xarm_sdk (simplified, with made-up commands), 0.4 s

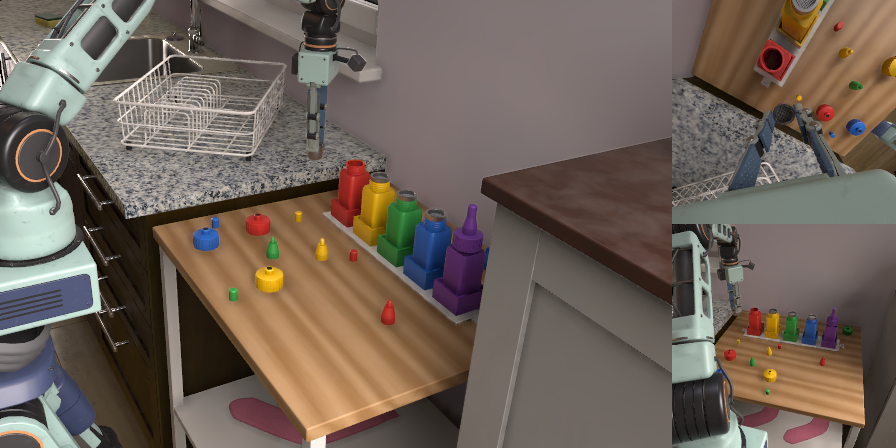R 614 200 172, 0 0 -100, -68 -73 0, 36. Base. Camera -85 -1015 700, 47 75 -46, 86 -51 5
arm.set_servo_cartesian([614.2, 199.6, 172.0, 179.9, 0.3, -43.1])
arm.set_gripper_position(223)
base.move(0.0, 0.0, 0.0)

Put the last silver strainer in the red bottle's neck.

arm.set_servo_cartesian([666.0, 145.2, 196.4, 179.8, 0.3, -26.2])
arm.set_gripper_position(176)
base.move(-0.1, 0.0, 0.0)
